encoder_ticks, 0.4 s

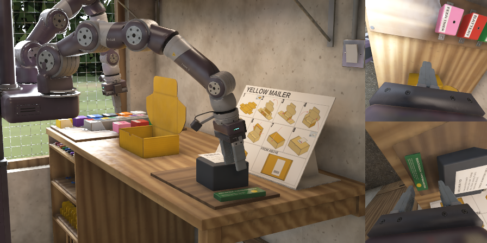R joints 55 63 13 50 13 47 -56, 422 -639 952, 21 -2 -98, 12 99 0, 61. L joints 7 38 -1 126 0 7 -97, 423 234 982, 15 2 -99, 99 0 15, 0. Torso joints 802. Base. Camera -375 -1799 1316, 47 86 -17, 88 -48 0
2672,2763,2198,2613,2192,2581,1410,61,2132,2485,2039,3486,2050,2131,941,0,802,0,0,2048

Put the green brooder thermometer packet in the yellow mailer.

2685,2852,2166,2535,2189,2597,1403,61,2133,2486,2039,3486,2051,2132,940,0,802,0,0,2048
